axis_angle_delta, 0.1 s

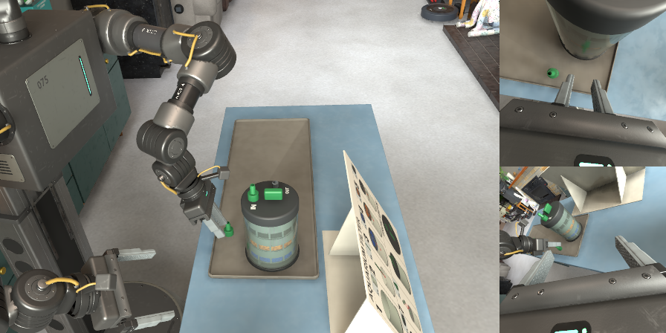R 447 -322 239, 57 66 -49, 55 -75 -37, 110. L 463 -28 98, 40 7 -91, 17 -99 0, 32. Camera 779 -793 901, -23 76 -60, 97 24 -6

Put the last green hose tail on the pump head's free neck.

right position: 0.0 0.0 0.0; rotation: 0.89 -0.39 -0.23 0.2
left position: 0.0 0.0 0.0; rotation: 0.27 0.65 0.71 0.5
